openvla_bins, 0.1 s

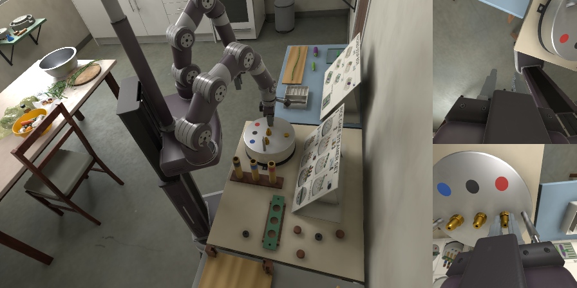R 269 -114 1349, 21 64 74, 21 -77 61, 18. L 119 -312 1434, 20 64 74, -17 77 -62, 36. Base. Camera 1116, -21 -64 -74

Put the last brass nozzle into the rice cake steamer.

128 128 128 139 157 162 0 128 128 128 128 128 128 97 128 128 128
